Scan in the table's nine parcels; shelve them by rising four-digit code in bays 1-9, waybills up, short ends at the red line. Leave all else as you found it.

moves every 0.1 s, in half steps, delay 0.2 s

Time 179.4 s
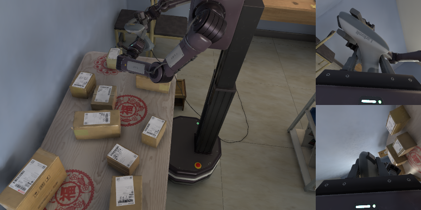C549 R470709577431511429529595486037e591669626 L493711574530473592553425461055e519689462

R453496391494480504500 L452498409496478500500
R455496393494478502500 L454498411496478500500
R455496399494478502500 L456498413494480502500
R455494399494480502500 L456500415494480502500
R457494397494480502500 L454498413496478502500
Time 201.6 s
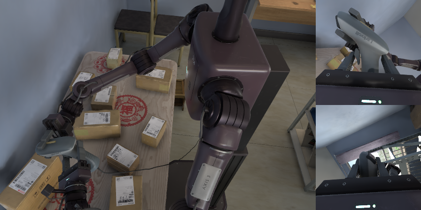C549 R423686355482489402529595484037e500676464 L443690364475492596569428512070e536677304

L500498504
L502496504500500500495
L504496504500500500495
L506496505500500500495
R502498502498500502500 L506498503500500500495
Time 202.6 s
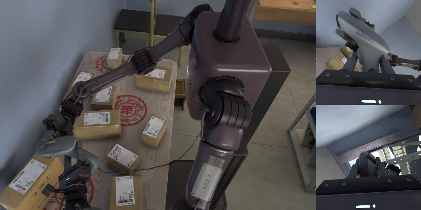C549 R423686355482489402529594484037e500675464 L443690364475493597568428512056e536677304

hold
hold
hold
R503498506 L504496504
hold
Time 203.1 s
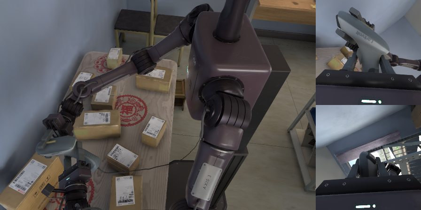C549 R423685355482489402528595484037e500675464 L443690364475493597568428512056e536676304

L504496504
hold
hold
hold
hold
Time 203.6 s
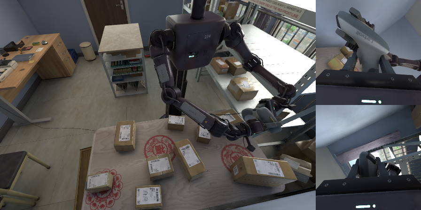C549 R644641340599489510508594532037e518631384 L629646357414493449469428562056e661633463

L497496503500500500529
hold
hold
hold
hold
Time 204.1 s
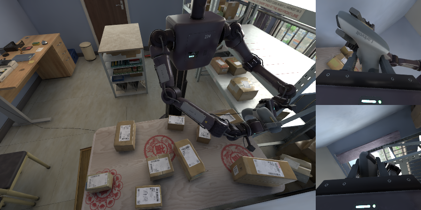C549 R644641340599489510508594532037e518631384 L629646357414493449469428562056e662633463

hold
L502500507
L535502526e521476506
L569506544501498498500e540456520
L574508546507492492500
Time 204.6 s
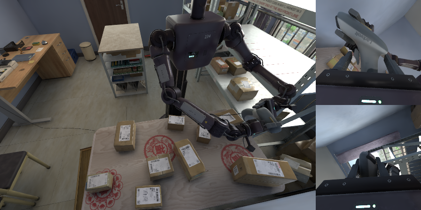C549 R644642340599489510508595531037e518631384 L629646357414493449469428562085e662632463

R492498503501502503500 L561510543517488485500
R462512498503504510500 L534512539521488480500
R431526495504506519500 L509516538519486479500
R409536490505510526500 L492516538515488482500
R402542494506510528500e415516510 L483514538511492487500
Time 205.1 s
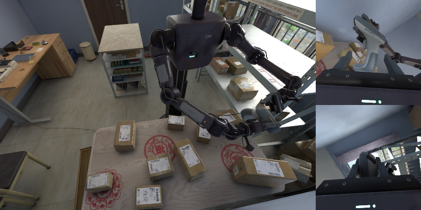C549 R641643340599492509504595532037e514633384 L647649368418507443457426551085e668624476

R402546494506510528500 L481516538511492489500
R404546493504510529500 L481518538510492491500
R402544492504512529500 L483516538510494491500
R402544492506512528500 L481516538510494491500
R400546491506510528500 L479516537508492490500
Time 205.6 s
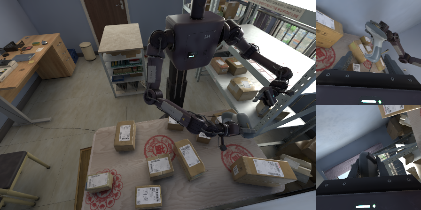C549 R615655337598519499483592536037e490638388 L643654378426525437444427538085e664625492

R399544490505510530500e436478505 L479514537509492488500
R398546492505510530500e438474504 L479516537511494489500
R398544492505510530500 L481516538510494491500
R400544493505512530500 L481516538510494491500
R398544492505512530500 L481516538510494491500
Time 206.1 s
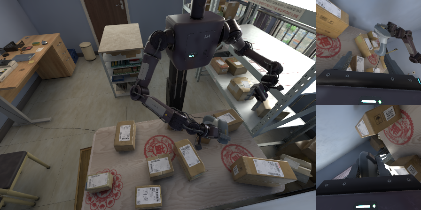C549 R588668335589546491462582543037e471634392 L639659388434538435434430526085e658625504

R398544492505510530500 L481516538510494491500
R398544492505510530500 L481516538511492489500
R397544494505512530500 L481514538509492488500e465504529
R397544494505512530500 L481516538508494490500e466504527
R397542494506510528500 L483516538510494491500e470496527
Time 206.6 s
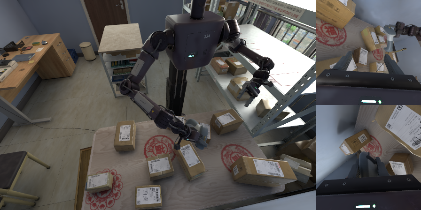C549 R560681332571569485446566552037e458628395 L634664398442550435426434515085e650624514

R397542494505510530500 L483516538510494491500
R395542493505510530500 L483516538510494491500
R396542496505510530500e481478499 L483516538510492491500
R396540496505512530500e486480497 L483516538511492489500e456500526
R403536495504512527500e492486499 L484514537508494490500e450510517
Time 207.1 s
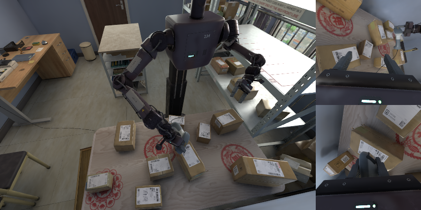C549 R531693330547587482436547561037e450621397 L629668409452560437420440504085e640623523

R441522498504506519500 L491508524506496496500e469508509
R480506501 L496504509503500499500e494504500
hold
hold
hold
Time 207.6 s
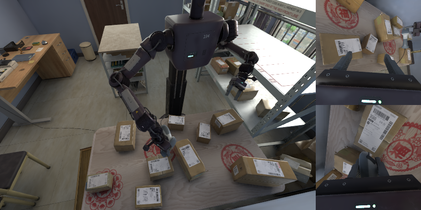C549 R511701329527594482433532567037e447618397 L626671416459567439416445497085e631623528

hold
R501498503 L501498503
R503498503 L501500503
hold
hold
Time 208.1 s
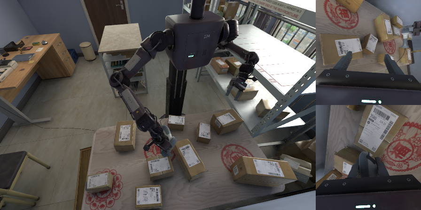C549 R512701329527594482433532567037e447618397 L626671415458567439416445497085e631623527

hold
hold
B499497500
B497492500
B494486499
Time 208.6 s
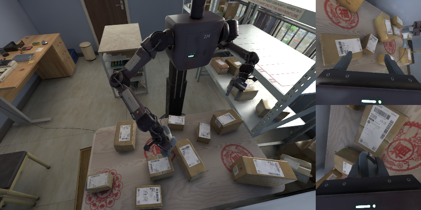C549 R512701329527594482433532567037e447618397 L626672415458567439416445497085e631623527

R495498502 B491481499
B488475499
B486469499
B484464498
B482460498
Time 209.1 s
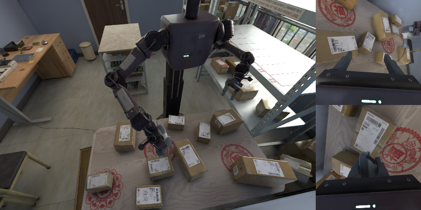C549 R503701330527595482433532567037e438618399 L617672417458567439416445497085e622623529

B480455498
B478451498
B476447498
B474444498
B473442498
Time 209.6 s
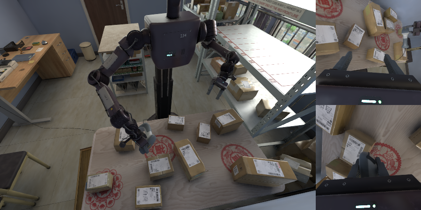C549 R477701334527595482433532567037e412618403 L592672419457567439416445498085e597623531

B472440497
B472437497
B471436497
B471436497
B470435497
